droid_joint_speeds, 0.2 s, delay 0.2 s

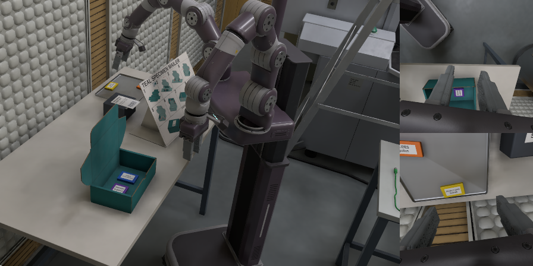R joints 56 44 20 73 12 29 -32, 373 -621 181, 22 -15 -96, 57 82 0, 94. L joints 24 -2 25 115 0 43 -73, 328 307 313, -1 0 -100, 76 65 -1, 40. Torso joints 859. Base. Camera 757 1329 1125, -33 -76 -55, -94 33 11

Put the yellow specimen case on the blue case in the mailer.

[0.05, 0.37, -0.13, -0.36, -0.02, 0.13, -0.02, 0.00, 0.03, 0.01, 0.00, 0.00, 0.01, 0.00, -0.03, 0.58, 0.001, 0.000, 0.000, 0.00]
